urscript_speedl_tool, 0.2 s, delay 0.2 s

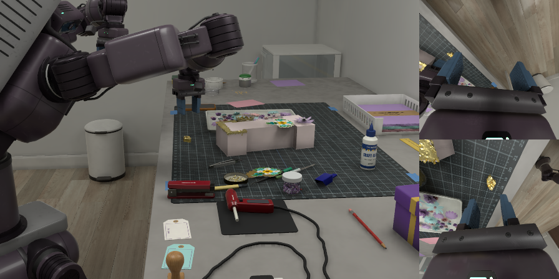R -73 405 1549, -2 100 -2, -87 -3 -50, 42. L -313 243 1559, -7 99 -7, -75 0 66, 94. Camera 514, 0 31 95, 100 1 0

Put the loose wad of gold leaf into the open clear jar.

speedl(in_tool([0.000, 0.002, 0.000, 0.05, -0.03, 0.00]), a=5) # right
rq_move(142) # right
speedl(in_tool([-0.023, -0.001, 0.047, 0.00, 0.08, 0.00]), a=5) # left
rq_move(0) # left
